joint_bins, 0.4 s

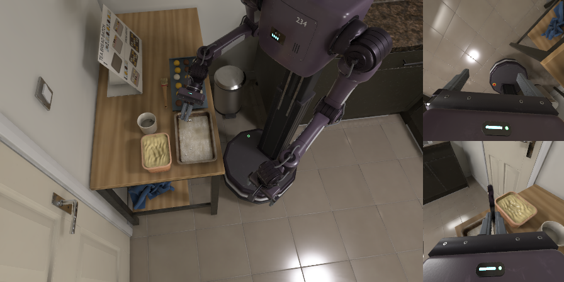R joints -30 9 11 114 -36 -20 9, 447 -199 1012, 77 37 -51, 43 -90 -1, 9. L joints -5 -1 6 97 -18 -92 11, 423 240 926, 0 0 -100, 0 -100 0, 110. Torso joints 945. Base. Camera 824 370 2014, -34 -35 -87, -73 68 1

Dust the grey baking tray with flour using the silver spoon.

129 141 148 115 113 157 137 0 127 128 128 129 128 128 128 255 128 128 128 128
